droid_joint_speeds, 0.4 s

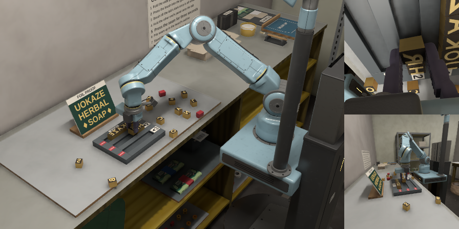R joints -21 48 44 89 -57 69 -33, 441 417 66, 0 -1 -100, 100 0 0, 26. Torso joints 439. Camera -496 1366 1064, 51 -64 -57, -78 -62 0

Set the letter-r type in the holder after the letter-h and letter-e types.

[0.00, 0.04, -0.02, 0.03, -0.01, -0.07, 0.04, 0.99, 0.000]
